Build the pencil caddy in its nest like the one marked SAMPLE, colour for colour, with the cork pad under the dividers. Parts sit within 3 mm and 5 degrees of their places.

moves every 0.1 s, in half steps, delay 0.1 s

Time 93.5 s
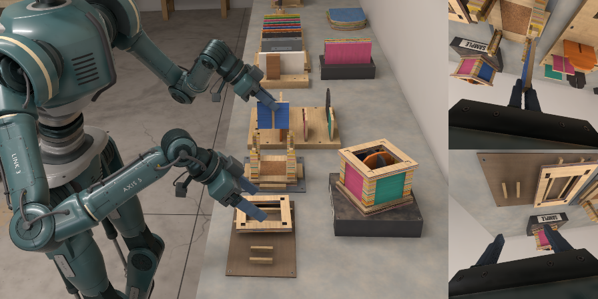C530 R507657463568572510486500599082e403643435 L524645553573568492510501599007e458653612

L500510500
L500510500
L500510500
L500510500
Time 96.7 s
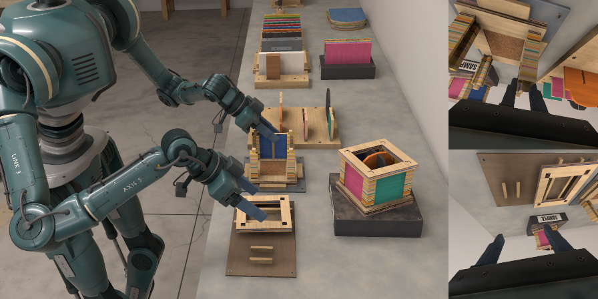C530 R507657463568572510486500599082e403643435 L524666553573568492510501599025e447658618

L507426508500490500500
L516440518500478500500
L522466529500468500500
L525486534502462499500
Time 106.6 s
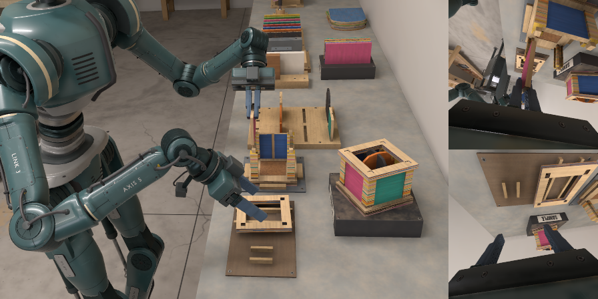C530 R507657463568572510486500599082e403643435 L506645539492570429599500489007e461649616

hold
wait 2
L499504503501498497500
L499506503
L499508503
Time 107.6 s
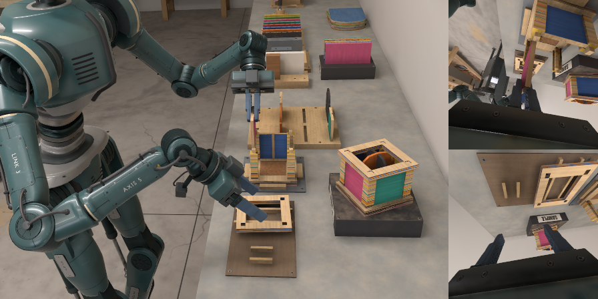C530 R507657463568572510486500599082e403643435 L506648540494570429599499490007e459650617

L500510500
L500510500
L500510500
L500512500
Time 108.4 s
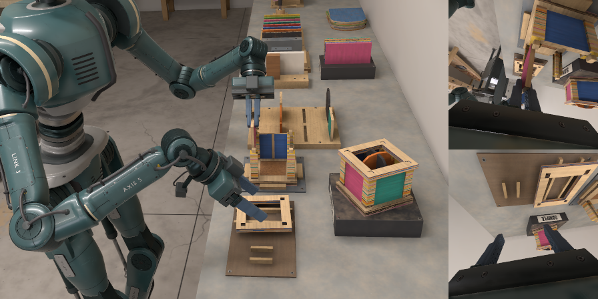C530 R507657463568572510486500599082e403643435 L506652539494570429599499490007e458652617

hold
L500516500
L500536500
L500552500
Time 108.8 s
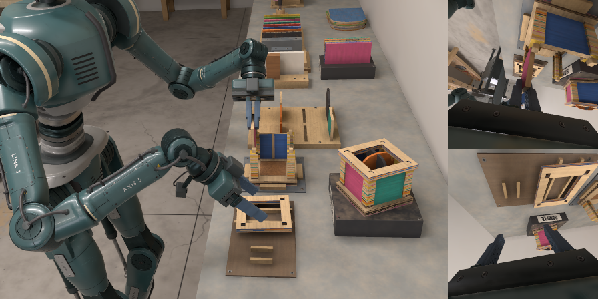C530 R507657463568572510486500599082e403643435 L506655539494570429599499490007e457652618

L500554500
L498552501
L501546502
L501538502
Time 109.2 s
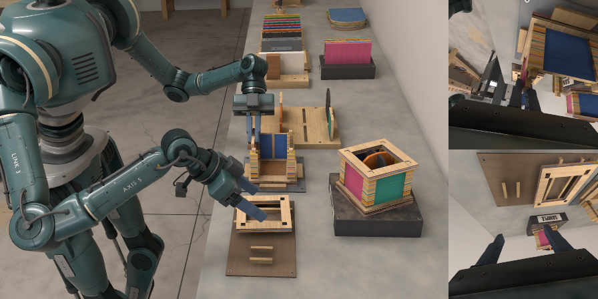C530 R507657463568572510486500599082e403643435 L506665539493570429599499490007e453654619

L500528500
hold
hold
hold
L500500500500500500500
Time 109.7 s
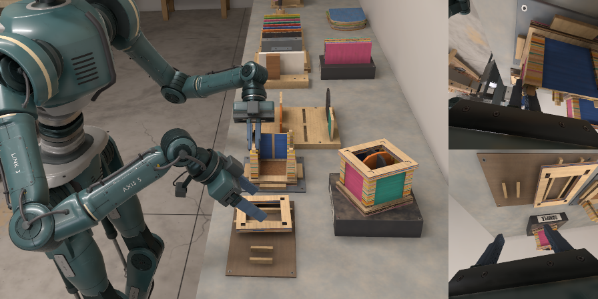C530 R507657463568572510486500599082e403643435 L506669539494569428599498490007e451656619

hold
hold
hold
L500500500500500500517
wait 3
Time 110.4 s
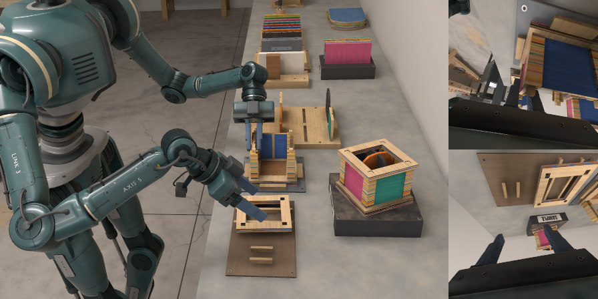C530 R507657463568572510486500599082e403643435 L506669539494569428599498490020e451656619

hold
L501486506
L501466513501500502500
L502446527
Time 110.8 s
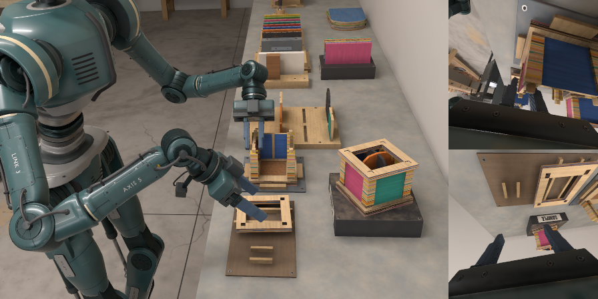C530 R507657463568572510486500599082e403643435 L507668540494569428599498490024e451655619

L504434542500498500500
L504436565500496500500
L504446588502494499500
L505470605502492499500
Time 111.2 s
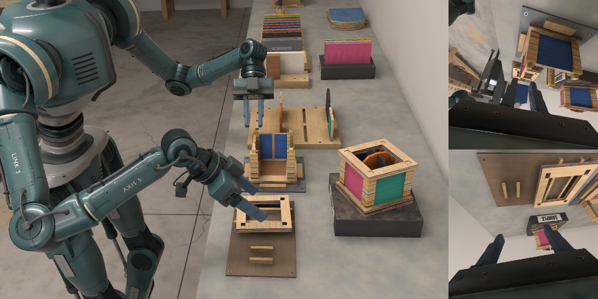C530 R507657463568572510486500599082e403643435 L507655551495570429600499492024e454652625

L507490612500490500500e466488560
L507510612501490502500e459492555
L507518612501488502500e457490552
L505522605503490501500
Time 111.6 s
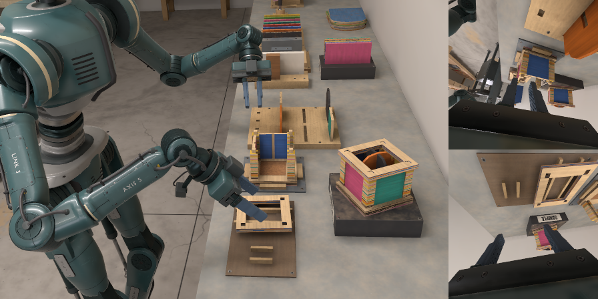C530 R507657463568572510486500599082e403643435 L509654574500571429600499499024e447649637

L504520596502490499500
L504516577502492499500
L504512561502494499500
L503508536
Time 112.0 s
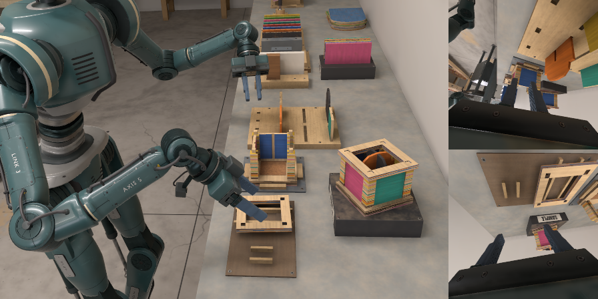C530 R507657463568572510486500599082e403643435 L510658592505571430600499506024e439647646

L501504513
hold
hold
hold
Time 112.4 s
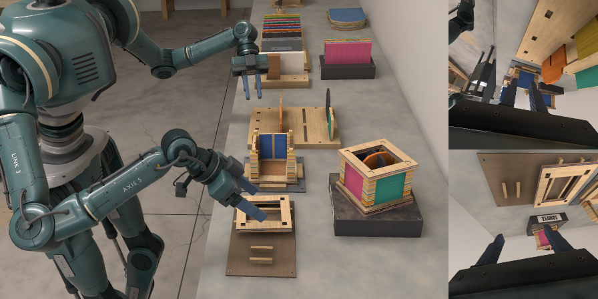C530 R507657463568572510486500599082e403643435 L510659595505572430600499506024e438646647

hold
B500502499
B500507496
B500513493
B499519490
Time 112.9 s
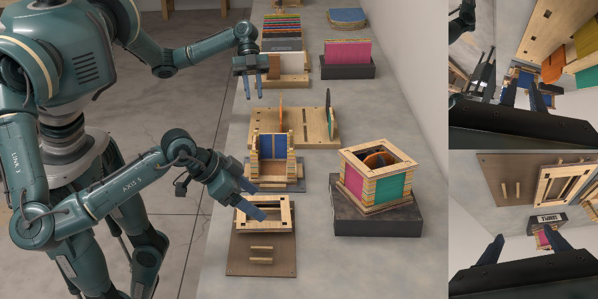C530 R507657463568572509487499599082e403643436 L511658596505572430600499506024e439646648

B499524487
B500529485
B500533483
B500535482
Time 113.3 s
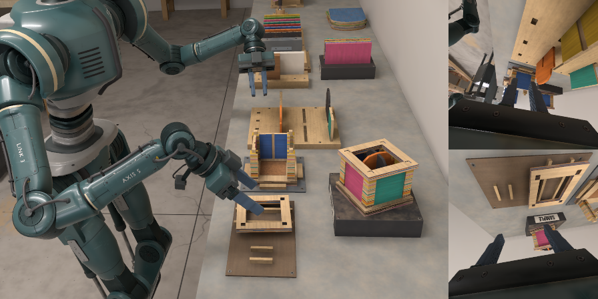C530 R506657469569572507491499600082e401643444 L515658601502572430600499502024e445646655

B499537480
B499537480
B499537480
B500536481
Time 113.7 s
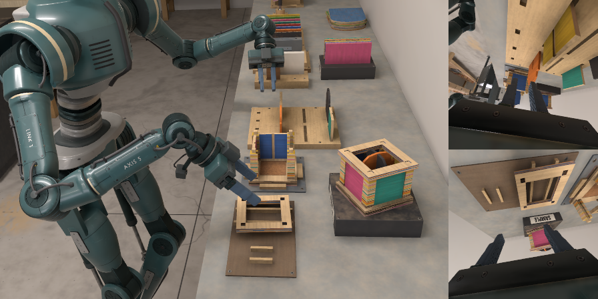C530 R506657477569572503496500600082e399643458 L522659609498572430600499496024e455646666

B500534482
B500530484
L500500500 B500526486
B500521488
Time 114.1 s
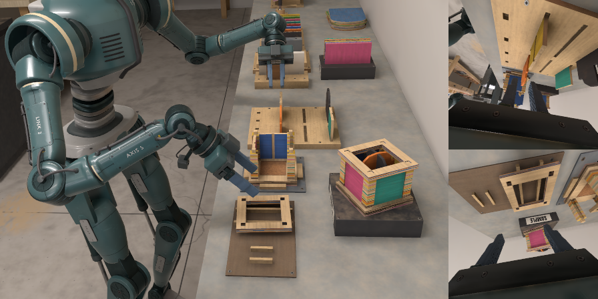C530 R506657484569572499501500600082e399643471 L529659615495571430600499491024e465646676

B499516491
B499510495
hold
hold
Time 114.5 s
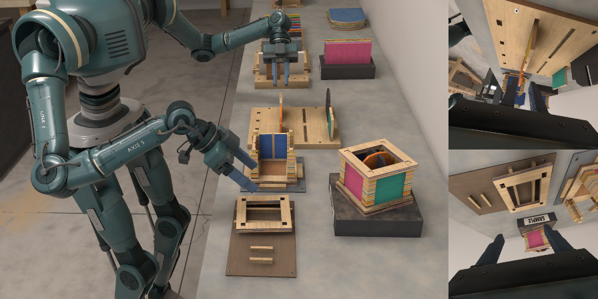C530 R506657488569572498504500600082e398643478 L532659618493571430599499489024e470646681

hold
L501516497
L501530497
L501534497501500502500
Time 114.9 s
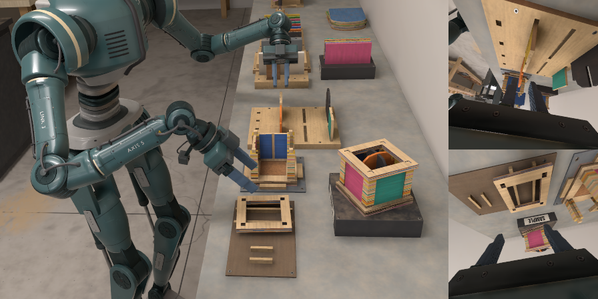C530 R506657487569572498504500600082e398643478 L532661617493572430599499489024e470646681

L501526497
L501514497
hold
L500500500
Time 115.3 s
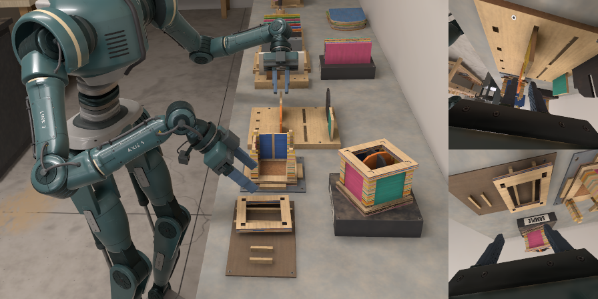C530 R506657487569572498504500600082e398643478 L532665617493572431599499489024e469647680

hold
L500502500
L500514500
L498526501499498503500
L498534501
L501534502
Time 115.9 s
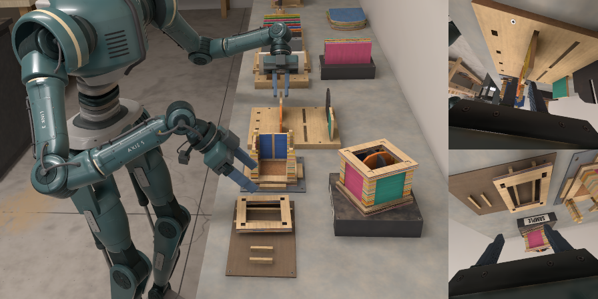C530 R506657487569572498504500600082e398643478 L532669617492571430599500489024e468648680

L501530502
L500522500
hold
hold
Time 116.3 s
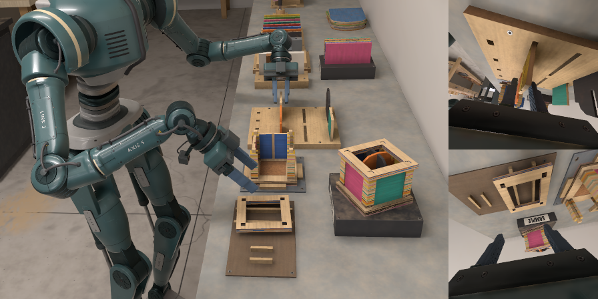C530 R506657487569572498504500600082e398643478 L532674617492571430599501489024e466649679

L500500500
hold
L500500500500500500476
hold
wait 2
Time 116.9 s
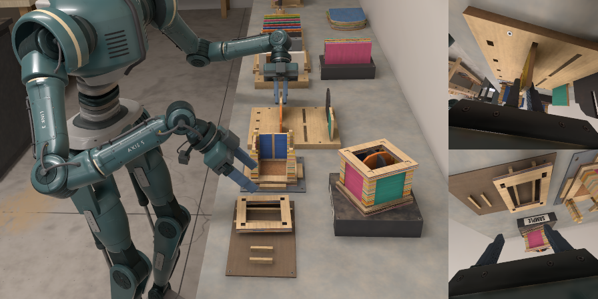C530 R506657487569572498504500600082e398643478 L532674617492571430599500490010e466649679

hold
hold
L500496500
L500480500
L500458500
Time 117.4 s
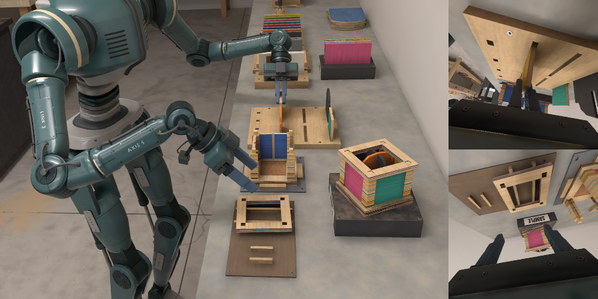C530 R506657487569572498504500600082e398643478 L532674617492571430599500490008e466649679

L501434497
L500416493
L501404478
L501402462
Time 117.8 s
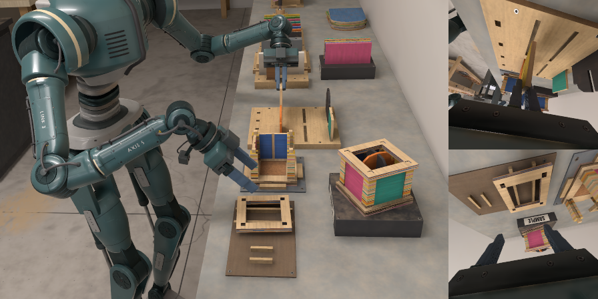C530 R506657487569572498504500600082e398643478 L532659616493572431599500490008e470646681

L499414440
L499430421e553492456
L500452404e551500441
L500472395e546504433
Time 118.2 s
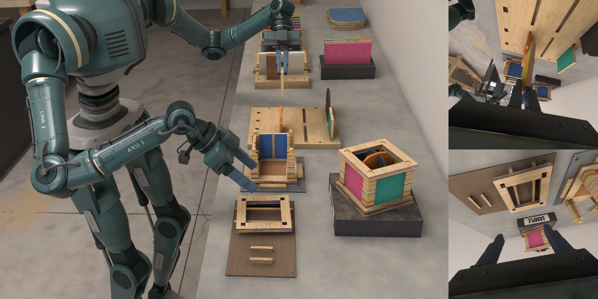C530 R506657487569572498504500600082e398643478 L532643603493572431599500490008e480643676

L499488391
L501496390
L501500390
L500502388
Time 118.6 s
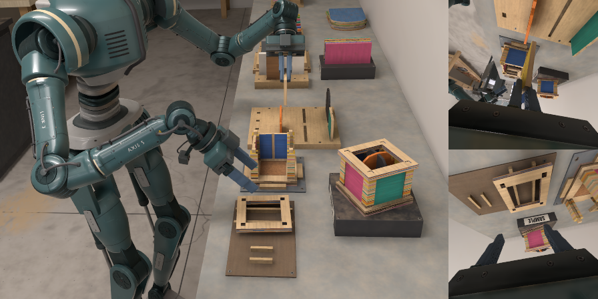C530 R506657487569572498504500600082e399643478 L532640580493572431599500490008e489643661

L498502389
L499502391
L501504390
L501506394
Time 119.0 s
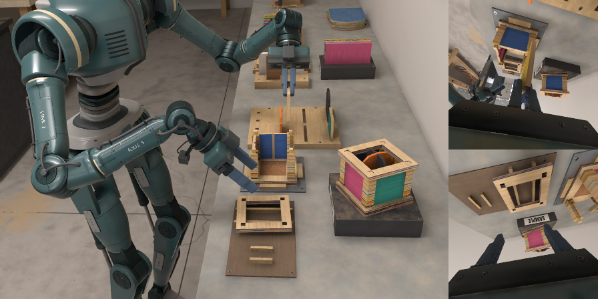C530 R506657487569572498504500600082e399643478 L532640557493572430599500490008e494643645

L500512407
L501518427499500498500
L501524455
L502524476
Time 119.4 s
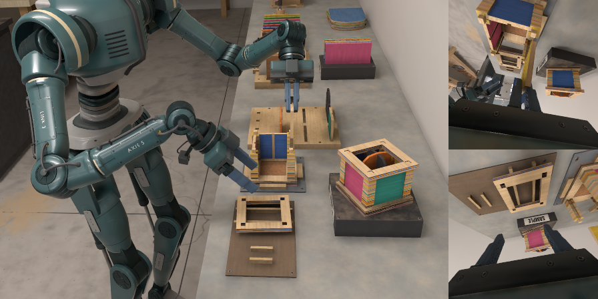C530 R506657487569572498504500600082e399643478 L532643538493571430599499490008e496640631

L502516492
L501506497
hold
hold
L498500501
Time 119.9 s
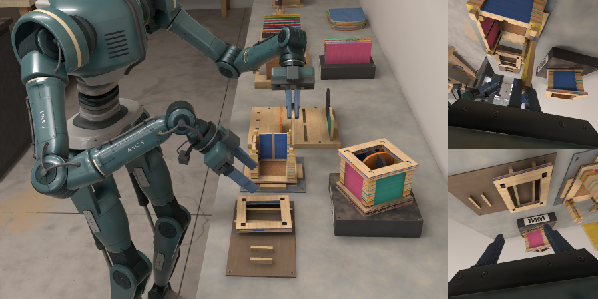C530 R506657487569572498504500600082e398643478 L532645536494571430599499490008e496641629

L497500502
L497502502
L498506501
L498510501
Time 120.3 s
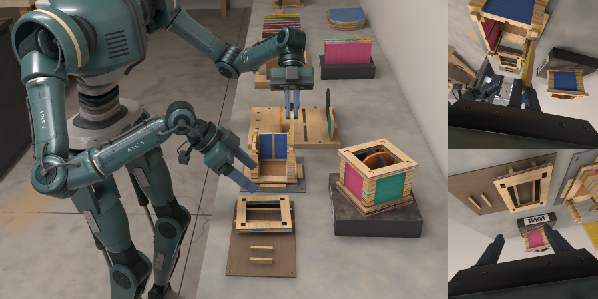C530 R506657487569572498504500600082e398643478 L531646537494571430599499490008e495641629

L500510500
L500510500
L500510500
L500512500
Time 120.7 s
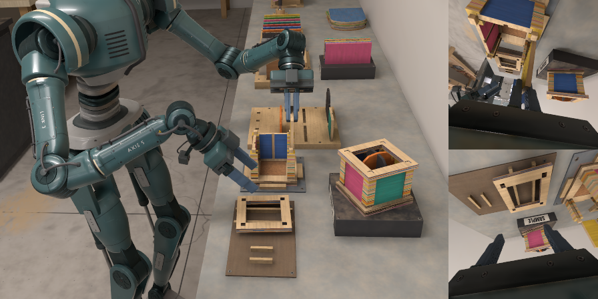C530 R506657487569572498504500600082e398643478 L531648537493571430599499490008e495642630

L501512502
L501510502
L500510500
L500510500
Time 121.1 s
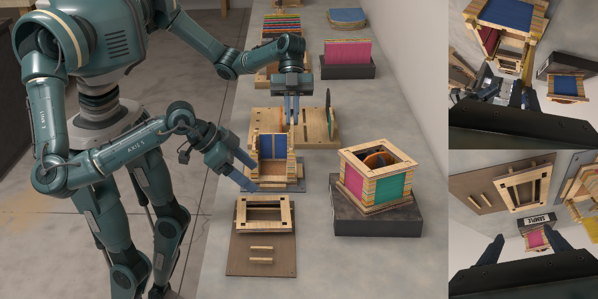C530 R506657487569572498504500600082e398643478 L531650537493571430599499490008e494643630

L500510500
L500510500
hold
hold
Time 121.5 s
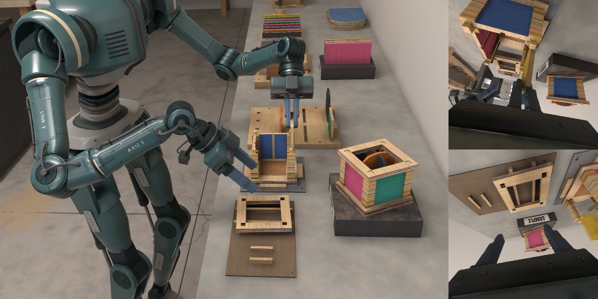C530 R506657487569572498504500600082e398643478 L531652537493571430599499490008e493644630

hold
L500516500
L500536500
L498552501
L500554500500498500500
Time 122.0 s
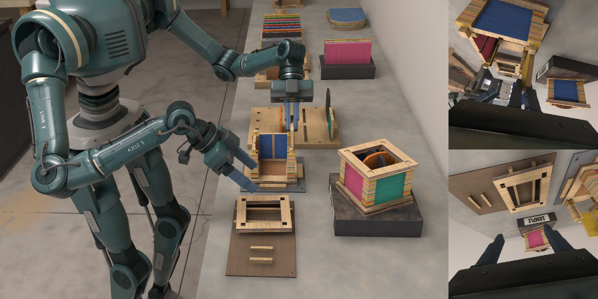C530 R506657487569572498504500600082e398643478 L531656537493571430599499489008e492645631

L501552502
L501546502
L498538501
L498526501
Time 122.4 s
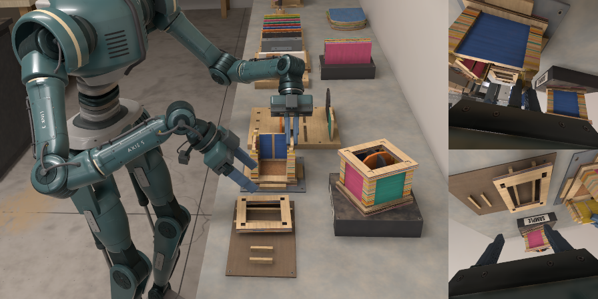C530 R506657487569572498504500600082e398643478 L531666537494571430600499490008e489648632

L500514500
hold
hold
hold
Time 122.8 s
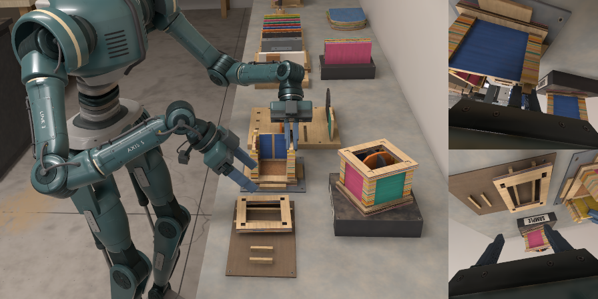C530 R506657487569572498504500600082e398643478 L531669537494571430599499490008e488649632

L500500500
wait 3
L500500500500500500517
hold
hold
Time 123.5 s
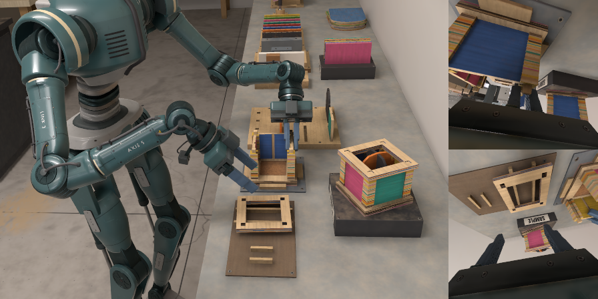C530 R506657487569572498504500600082e398643478 L531669537494571430599499490015e488649632

hold
L501494502
L501478509
L503458517
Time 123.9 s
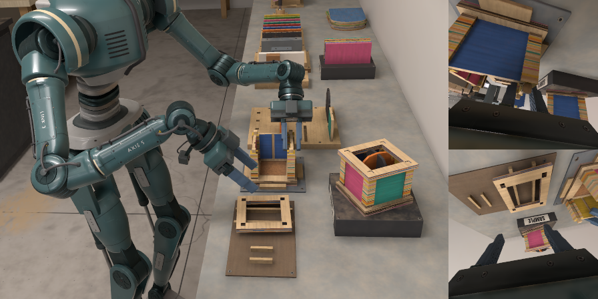C530 R506657487569572498504500600082e398643478 L531669537494571430599499490024e488649632

L509440527
L520436541503502501500
L534444561
L551464577504500500500
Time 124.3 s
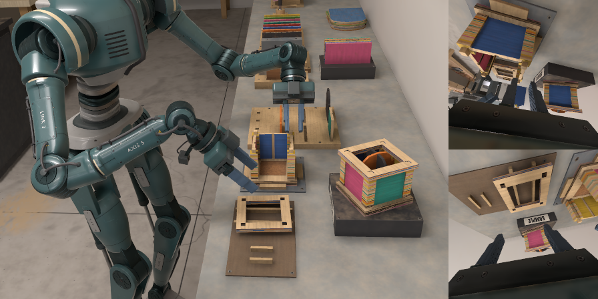C530 R506657487569572498504500600082e398643478 L534657544493572431599499490024e492646635

L560488583504500500500
L564508583504500500500
L567522581504500500500
L568530578504500500500
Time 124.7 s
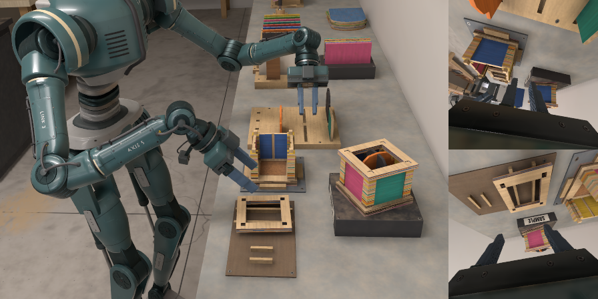C530 R506657487569572498504500600082e398643478 L547655561493574433599499490024e496641643

L566534579504500500500
L562532575504500500500
L553528564504500500500
L542522550504500500500
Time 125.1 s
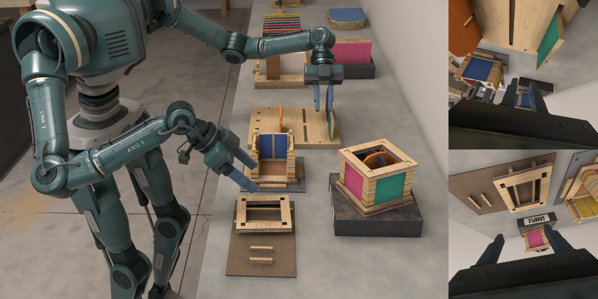C530 R506657487569572498504500600082e398643478 L560662577493576435599500489024e499636648

L531516535
L522510524502500499500
hold
hold
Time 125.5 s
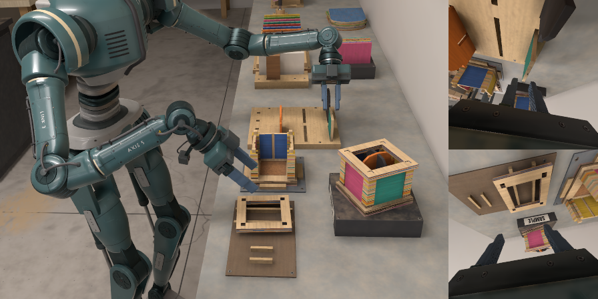C530 R506657487569572498504500600082e398643478 L566665583493577437599500488024e501633648

hold
L502514499502500499500
L503528501
L500536500
L500534500
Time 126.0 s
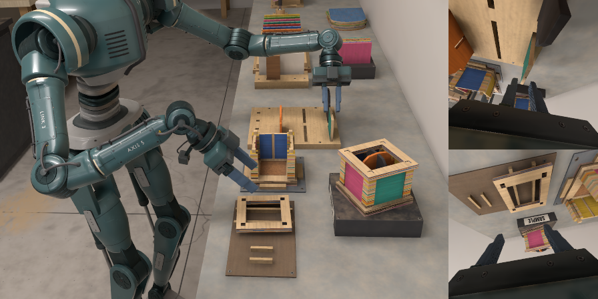C530 R506657487569572498504500600082e398643478 L566668583493577437599500488024e501633647

L500528500
L499520498
L499512498
L500504500
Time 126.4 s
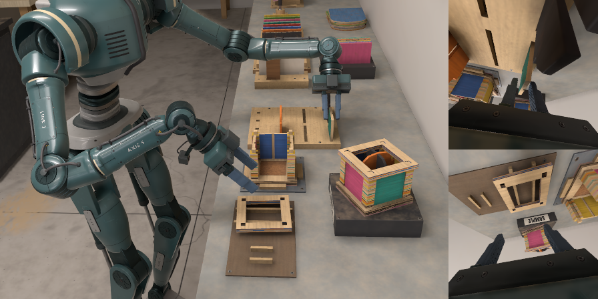C530 R506657487569572498504500600082e398643478 L566673583493577437599500488024e501635646

hold
hold
hold
L500500500500500500476
hold
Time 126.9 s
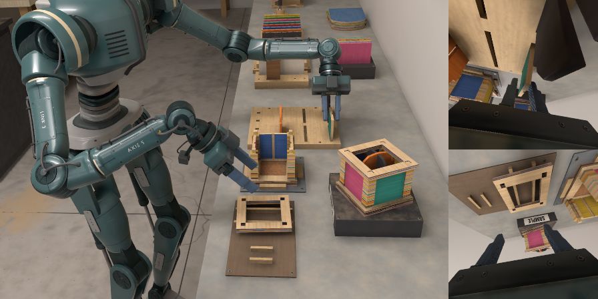C530 R506657487569572498504500600082e398643478 L566674583493577437599500488024e500635646

hold
hold
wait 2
L500496500
L500478500
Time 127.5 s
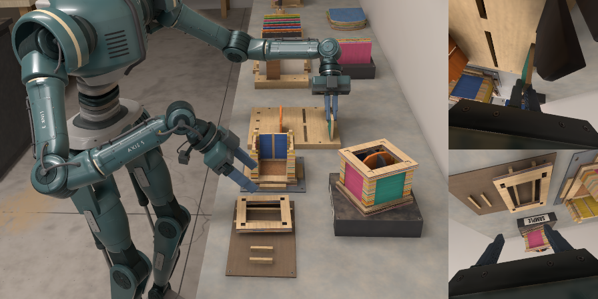C530 R506657487569572498504500600082e398643478 L566674583493577437599500488008e500635646

L499456498
L497434495500496500500
L492420486500490500500
L482414474500480500500
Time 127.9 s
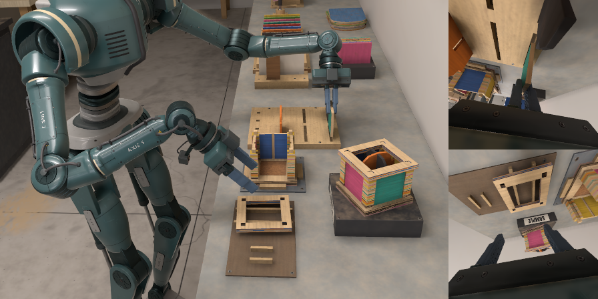C530 R506657487569572498504500600082e398643478 L566666583494577437599500490007e501633648

L471418459498470501500
L464438452499464503500
L464456447499462503500
L464472447499462503500
